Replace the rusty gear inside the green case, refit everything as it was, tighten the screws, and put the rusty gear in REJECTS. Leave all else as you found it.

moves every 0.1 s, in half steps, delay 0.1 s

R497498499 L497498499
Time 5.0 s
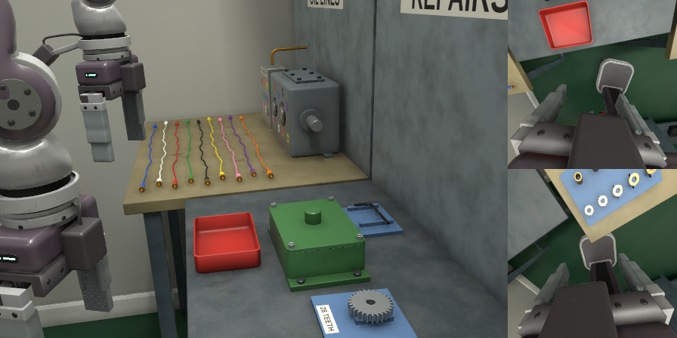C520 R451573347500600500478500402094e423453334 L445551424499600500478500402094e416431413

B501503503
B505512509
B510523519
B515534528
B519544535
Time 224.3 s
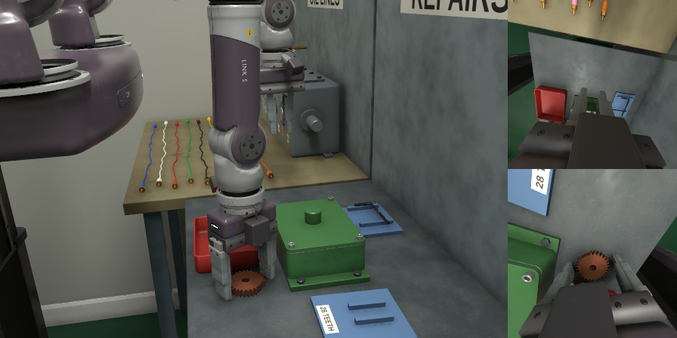C520 R490605414500600500421500439069e485478411 L507566490500600500599500514021e486442485

R497500499500500500460e508500506
R497500499500500500490e508500506 Le501500502
R499500498500500500490
R499500498500500500490
L497498499
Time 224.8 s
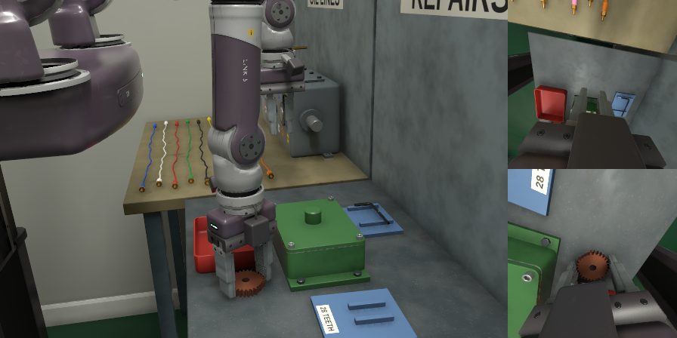C520 R490605414500600500421500439059e486478411 L507566490500600500599500514021e486442485

hold
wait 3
R497474499e506476504 Le498500501
R498448501e503450503 Le496500501
R496434508e496436508 Le496500501
R490434514500496500500e492436513 Le496500501
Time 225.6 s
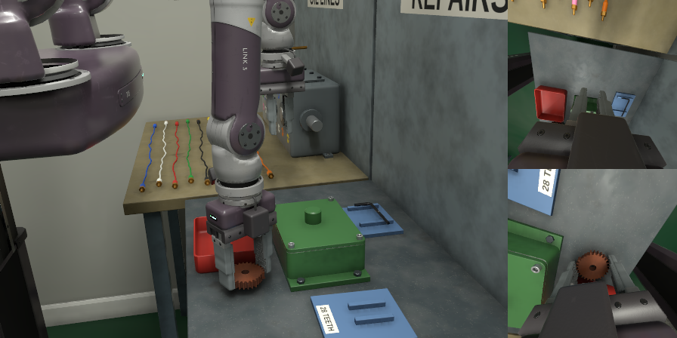C520 R490598415500600500421501439059e486469412 L507566490500600500599500514021e486442485

R487454522500476500500
R486478526500456500500e488482526 Le498502501
R483492536500446500500e481496530
R478498546500442500500
R475498549500442500500
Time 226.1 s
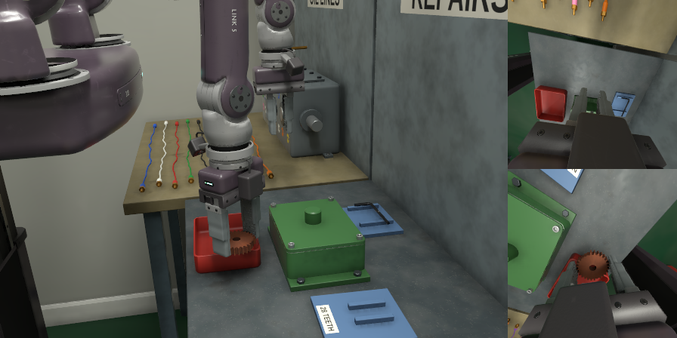C520 R486590423501600500445501416059e481463420 L507567490500600500599500514021e485442484

R475498549500440500500
R474498547500440500500
R476498547500442500500
R480500535500448500500
R485504524500456500500
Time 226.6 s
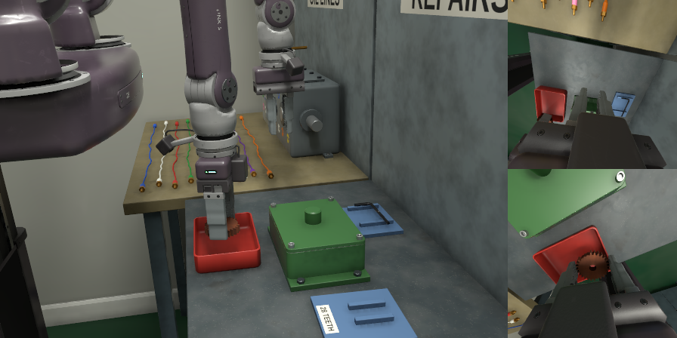C520 R480589436500600500497500400059e473463428 L507566490500600500599500514021e485442484

R489514517503474501500
R490522514503490501500
R494516506
R496504501500500500500
hold
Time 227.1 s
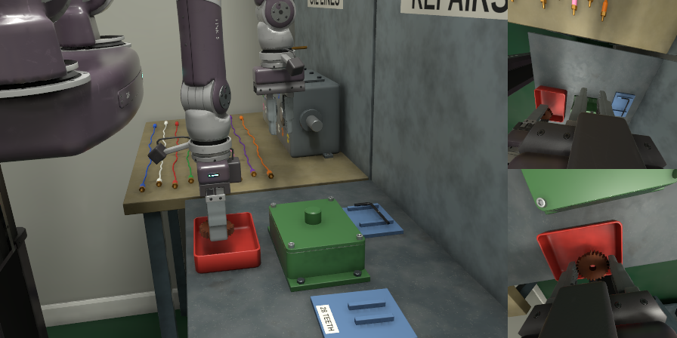C520 R477593440500600500514500401059e473467434 L507566490500600500599500514021e485442484

hold
hold
hold
R498514501500502500500
R496530501500504500500
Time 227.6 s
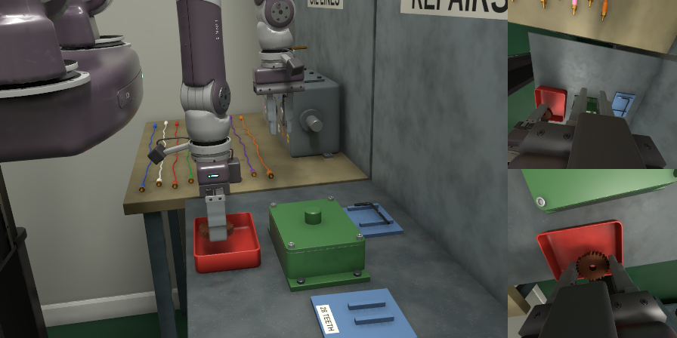C520 R477594440500600500514500401059e473468434 L507566490500600500599500514021e485442484

R498538501
R499536498
R499526496
R497516497
R497506499
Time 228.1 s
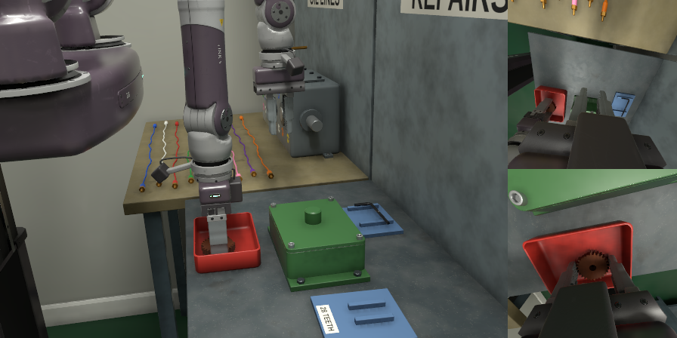C520 R477603441500600500512500401059e474477435 L507566490500600500599500514021e485442484

hold
hold
R499500496499500498510
R499500496499500498508e501502504 Le499500498
hold
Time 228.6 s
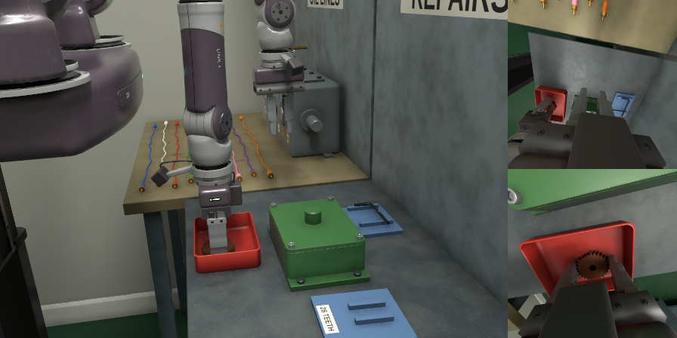C520 R477604441500600500512500401069e474477435 L507566490500600500599500514021e485442484

hold
R500486500
R498460501e503462501 Le498500501
R499432498e502434499 Le496500501
R502410495
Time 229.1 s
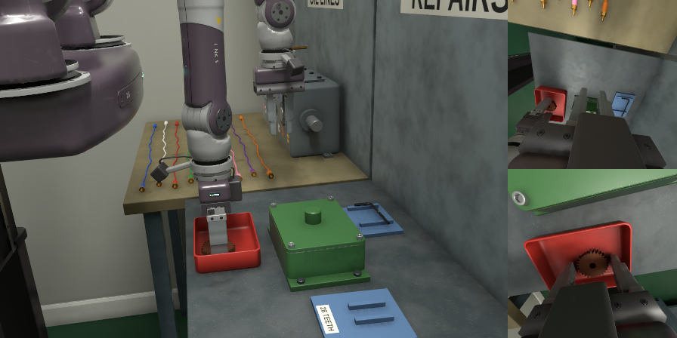C520 R477598441500600500512500401067e474469436 L507566490500600500599500514021e485442484

R509404484
R520408467
R532416453
R540426439
R541440437
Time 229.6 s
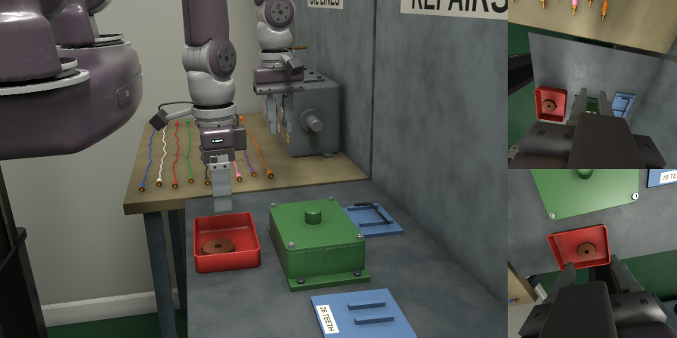C520 R483574433500600501512501401067e477446423 L507566490500600500599500514021e485443484

R536450447
R523466464
R509484484
hold
hold
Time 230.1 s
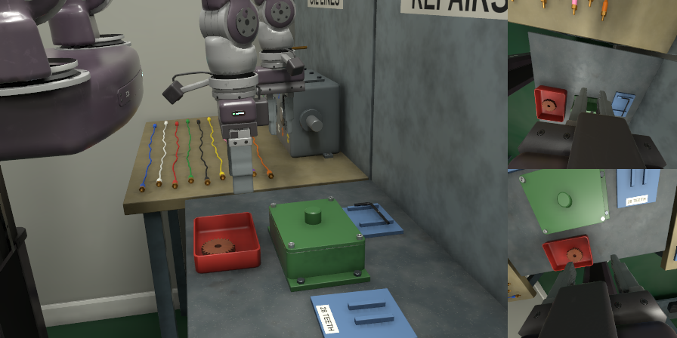C520 R490565424500600500512500401067e479440414 L507566490500600500599500514021e484442484

hold
hold
hold
hold
hold
